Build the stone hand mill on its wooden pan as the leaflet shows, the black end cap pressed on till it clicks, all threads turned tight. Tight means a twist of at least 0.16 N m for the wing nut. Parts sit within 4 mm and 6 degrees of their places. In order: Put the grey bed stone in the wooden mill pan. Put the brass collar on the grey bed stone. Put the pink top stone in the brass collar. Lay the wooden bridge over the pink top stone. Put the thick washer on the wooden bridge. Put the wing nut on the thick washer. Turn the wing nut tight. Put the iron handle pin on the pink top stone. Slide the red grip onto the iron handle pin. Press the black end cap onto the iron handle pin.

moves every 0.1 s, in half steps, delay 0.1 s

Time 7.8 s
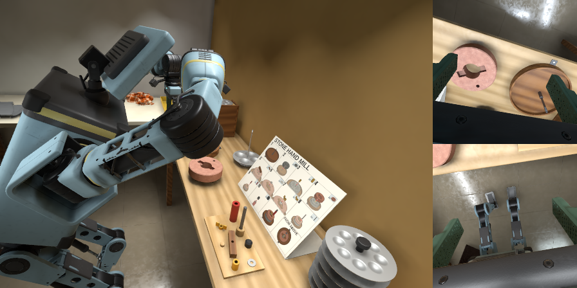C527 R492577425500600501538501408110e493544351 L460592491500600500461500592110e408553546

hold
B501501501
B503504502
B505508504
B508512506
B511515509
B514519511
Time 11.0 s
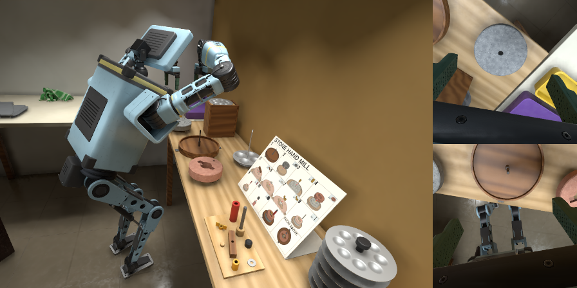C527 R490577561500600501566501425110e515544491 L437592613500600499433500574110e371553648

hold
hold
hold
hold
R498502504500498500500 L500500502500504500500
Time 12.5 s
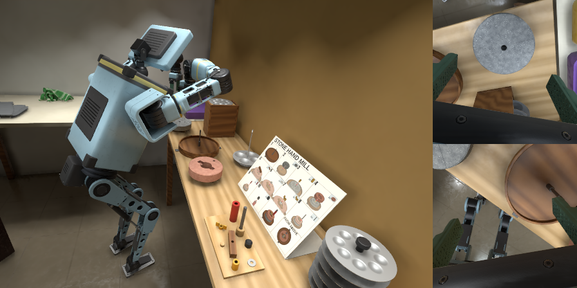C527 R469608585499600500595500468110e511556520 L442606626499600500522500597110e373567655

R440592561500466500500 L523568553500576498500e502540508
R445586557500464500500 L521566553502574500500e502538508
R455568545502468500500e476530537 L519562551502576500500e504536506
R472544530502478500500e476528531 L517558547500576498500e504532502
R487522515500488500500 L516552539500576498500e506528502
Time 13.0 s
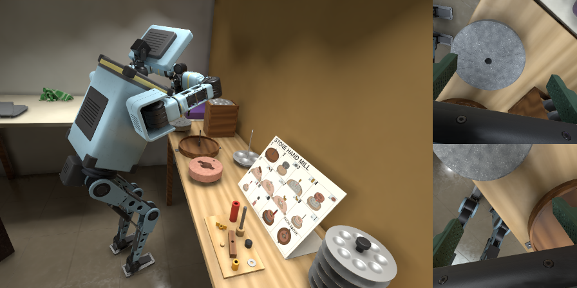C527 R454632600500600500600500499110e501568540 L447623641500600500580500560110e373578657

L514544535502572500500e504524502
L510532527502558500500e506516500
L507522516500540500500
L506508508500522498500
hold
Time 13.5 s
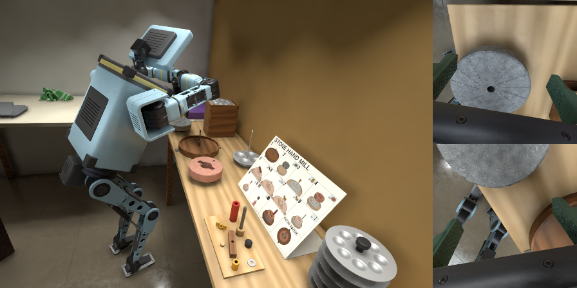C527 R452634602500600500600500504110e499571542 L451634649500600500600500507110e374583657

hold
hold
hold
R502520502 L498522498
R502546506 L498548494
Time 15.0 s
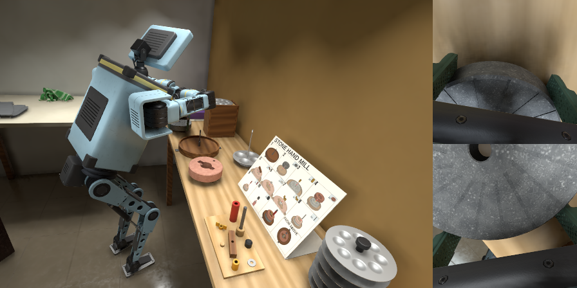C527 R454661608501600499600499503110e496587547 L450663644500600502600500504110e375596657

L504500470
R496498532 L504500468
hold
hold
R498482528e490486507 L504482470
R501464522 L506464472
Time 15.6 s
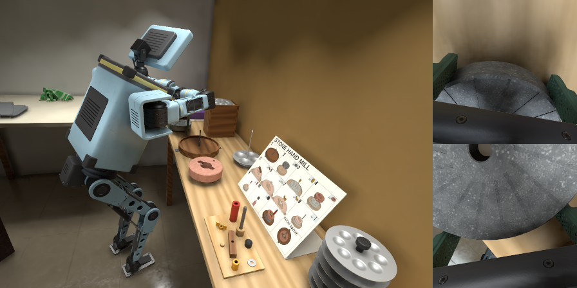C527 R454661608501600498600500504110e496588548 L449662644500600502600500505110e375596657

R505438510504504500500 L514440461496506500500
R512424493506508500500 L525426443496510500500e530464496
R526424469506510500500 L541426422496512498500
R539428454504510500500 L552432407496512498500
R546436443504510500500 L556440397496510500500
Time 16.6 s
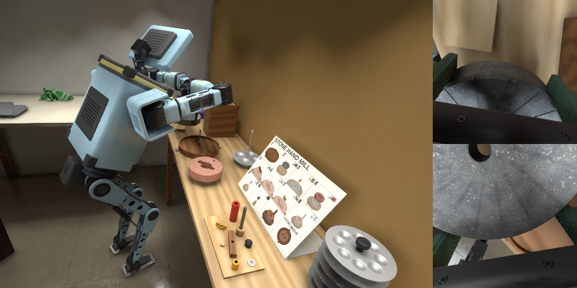C527 R469638579500600498600500493110e515571523 L469638616499600503600501495110e399585649

R552458435506508500500e533482410 L557458389494510500500
R552458433504508500500e528484407 L555456389496510498500
R552462433504508500500e524488401 L555458387496510498500
R550466433504510500500e520494397 L555464387494510498500
R550472435504510498500e514500401 L555470389494512498500
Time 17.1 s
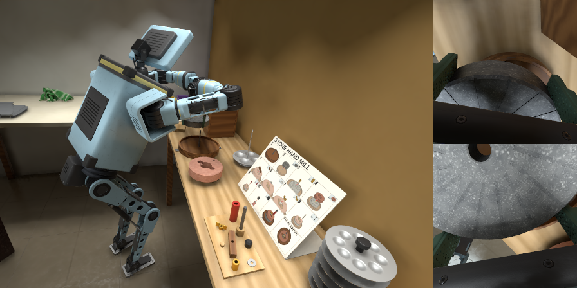C527 R482631557499600498599501488110e524567497 L484631593499600503599501489110e418580635

R546478443504510498500e507504410 L548476397494512498500
R534488460504508500500e502506432 L535486416494510498500
R523494481504506500500 L522492435
R512494501 L507494456
L500490468
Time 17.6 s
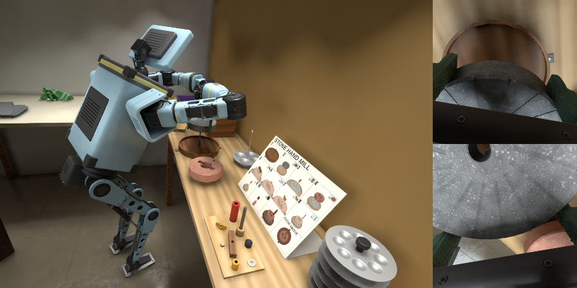C527 R491630542499600498598500482110e526569476 L495630578499600503599501484110e431579619

hold
R503488516 L496486472
hold
R501494518504502500500 L494494466492504500500
R497500520502504500500 L490502459490504499500
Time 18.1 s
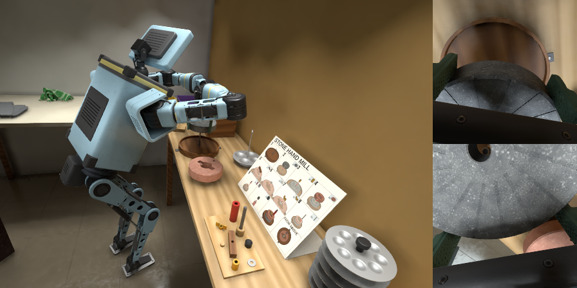C527 R491630542499600498598500482110e526570475 L495630578500600503599501484110e431579619

R497502520502502498500 L489506457488504497500
R499500520502502498500 L489504457
R499504522 L490504459490504499500
R503508524 L494508462
R505518524 L496518462
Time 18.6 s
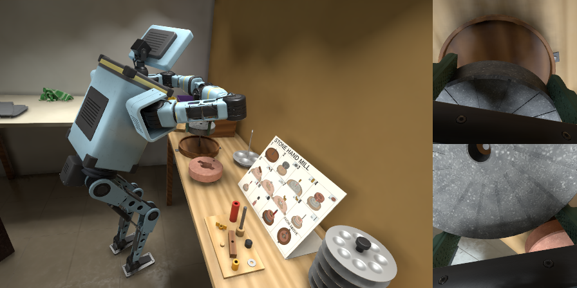C527 R489635541499600494598500482110e527571477 L494636577500600501599500483110e431582620

R504528526 L496528462
R502542526 L494540462
R502550526e505520520 L494550462
R502544526 L496544460
R504532526 L498534462
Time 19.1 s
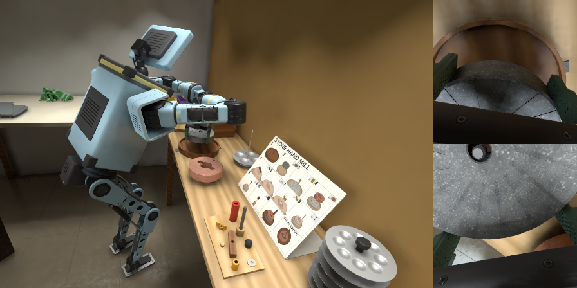C527 R489648541499600494598500481110e528577479 L494649577500600501599501483110e431589621

R504526526 L498526462e505512490
R502524526 L496524462
R504524528 L496524462
R504526528506500500500 L498528462
R504516528 L498516462
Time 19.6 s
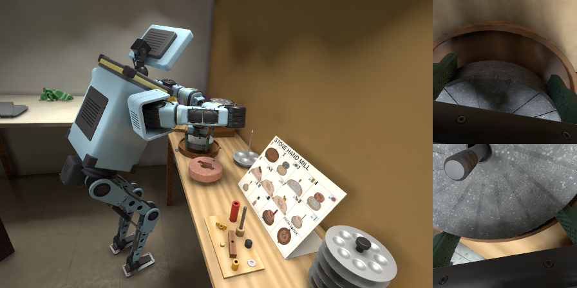C527 R489659541499600494598499481110e529583481 L494660577499600500598501482110e431595620

R502508530 L496508462
L496498462
R504492528 L498492462
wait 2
R503492518 L498492472
R502492508 L499492482
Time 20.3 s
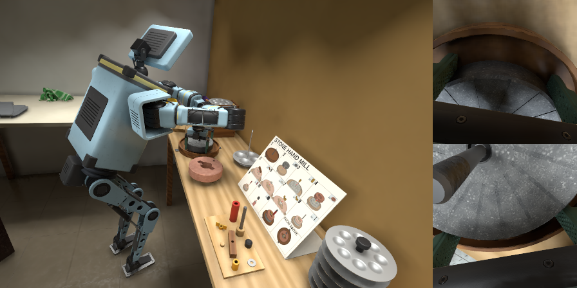C527 R489662541500600494598499481110e529586482 L494663577500600500598500482110e431597620

R500492498 L500492492
R501488490 L502488500
R499472488 L500472502
R500454492e499470482 L500454502
R500426496e495456484 L500430502e498458508
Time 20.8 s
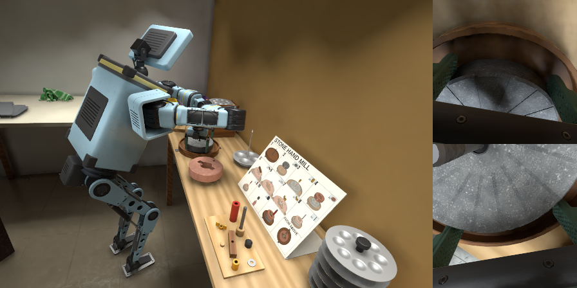C527 R489659539500600497598500481110e529585478 L494661577500600498598500482110e431597621

R500410498e493452482 L498408500e498446506
R500420498e493458486 L496396498e496440504
R500444496 L488400491
R500470498 L470418472
L451448455
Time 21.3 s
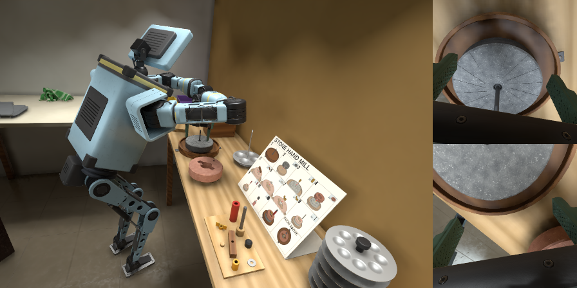C527 R489640538499600497598500481110e527574474 L493637576500600497598499482110e430583622

L451474455
L462492466
R502500500 L479500481
hold
hold
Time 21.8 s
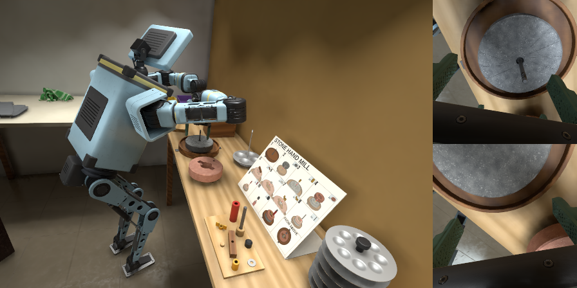C527 R489639538499600497598500481110e527574474 L483630567500600498598499482110e429580623

hold
B500500497
B500500487
B500500472
B500500458
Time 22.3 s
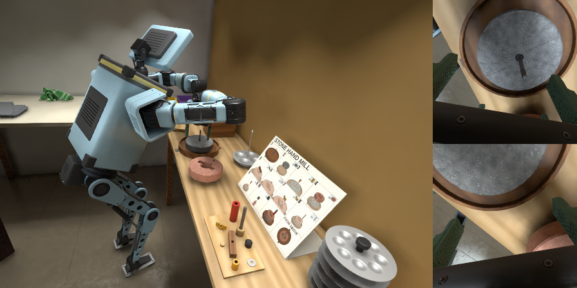C527 R490639536499600497598500478110e527574472 L484630565500600497598499479110e430580622

B501501446
B501501437
B501501430
B501501426
B501501426
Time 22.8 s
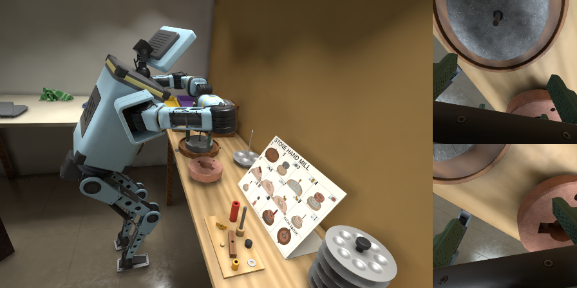C527 R492639514499600497590500457110e515574445 L492630543499600497591500458110e451580612

B501501429
B501501434
B501501443
B501500453
B500500466
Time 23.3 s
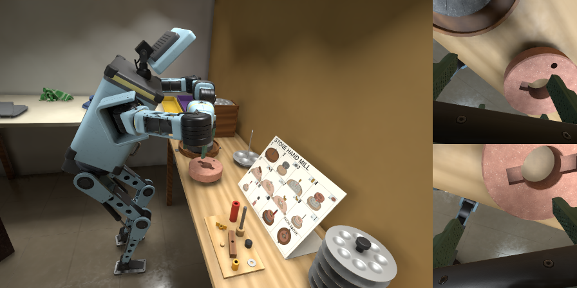C527 R488639490498600498577500437110e492574417 L496630518499600498578500437110e474580595

B500500480
hold
hold
hold
hold
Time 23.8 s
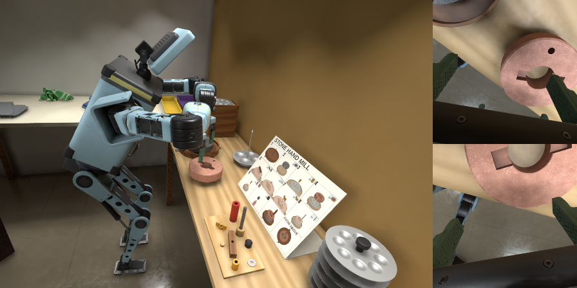C527 R487639485498600498574500433110e486574410 L496630513499600498575499433110e479580589

hold
R505498484500520500460 L495498520
R514498465500540500460 L489496543
R528500434500550498460 L482496571
R540502406500552498460 L475498591502500500500
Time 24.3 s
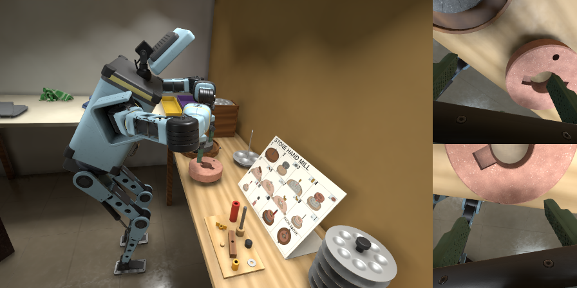C527 R489639480497600498560500420085e483575407 L494629519499600498574499433110e478580593

R545502390500550498463e415524417 L472500601e474498597
R547504387500544500500e414524429 L472500602e466498598
R549506385500538500500e419526441 L472500606e458502600
R549508385500536498500 L472502606e450506599
R549508385498534498500 L472504604502500500500e444504593
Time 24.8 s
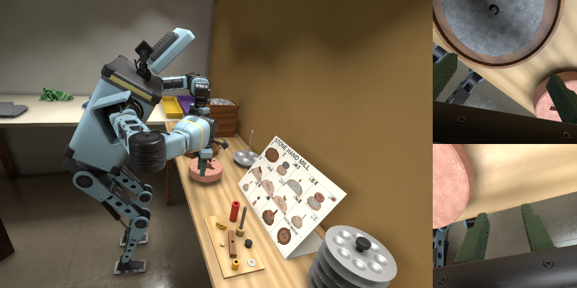C527 R501640450498600500522501402040e461582387 L487629547499600498575499433110e471581619

R549508385498532500500 L472504602
R549506385498532500500 L474504605
R549506385498532498500 L474504605
R549508383498530498500 L472504604
R551508383498530498500 L472502602
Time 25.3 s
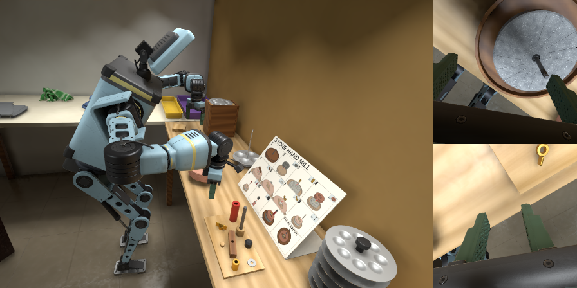C527 R513642418498600501491501400040e447587380 L480630575500600499575499433110e453583644

R551508383498534498500 L474504605502500500500e402506566
R551508385498534498500 L474504603e398504558
R551508385498536498500 L474504603e397502548
R551508387498540498500 L474504597e404506536
R551508387498546498500e545490517 L479504577502500500500
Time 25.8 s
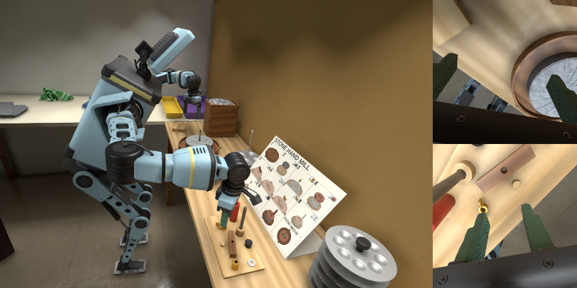C527 R525644386499600501460500409040e448587380 L472631603500600499574500433110e426585660

R548508395498546500500e555488525 L487502551
R541506420498536498500e551486523 L494500526
R527506448498522498500e539494520
R516498475498510498500
R506500492
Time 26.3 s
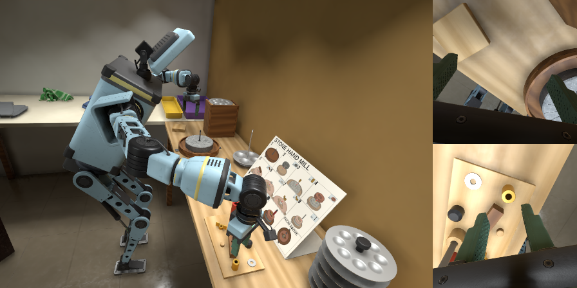C527 R534646364500600501433500426040e460585386 L470632612500600500574500433110e414586664

hold
hold
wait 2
R502498500
hold
R502500502
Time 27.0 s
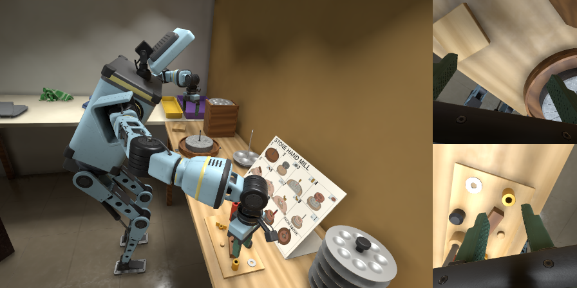C527 R534646364500600500433500426040e461585387 L470631612500600500574500433110e414586664

hold
hold
hold
R498516498
R494534498
R490552495
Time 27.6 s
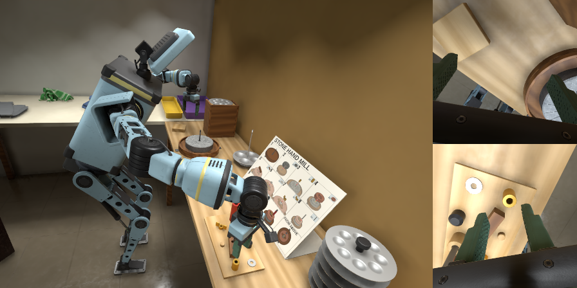C527 R534648364500600500433500426040e461585387 L470632612500600500574500433110e414586664

R490560497
R494560498
R498552500
R500538500
R500524500
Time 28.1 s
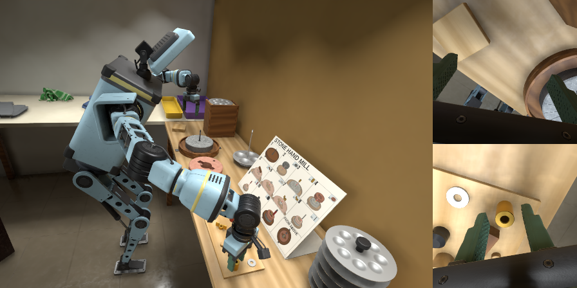C527 R533663364500600500433500426040e461589387 L470632612500600500574500433110e414586664

R500510500
hold
hold
R498500500500500502460
hold
hold
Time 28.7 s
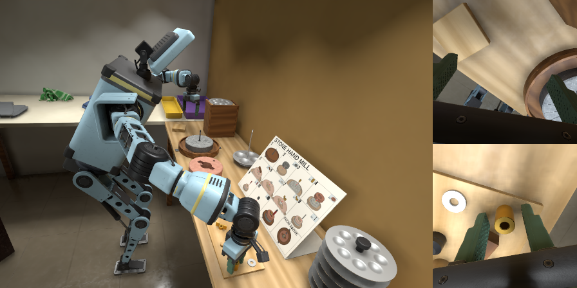C527 R533665363500600500433500426035e462590387 L470631612500600500574500433110e414586664

hold
hold
hold
R500478504
R497454516
R491436548
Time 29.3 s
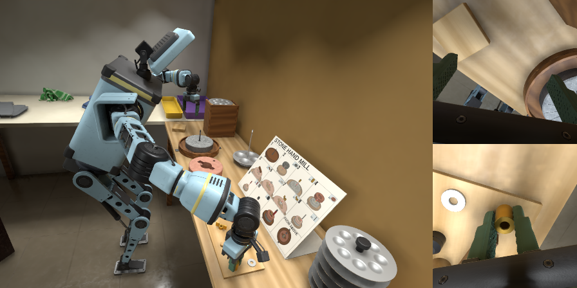C527 R533663364499600500433499426021e462590387 L470632612500600500574500433110e414586664

R483432581
R476440603
R473452615
R473464621502500500500
R471470622
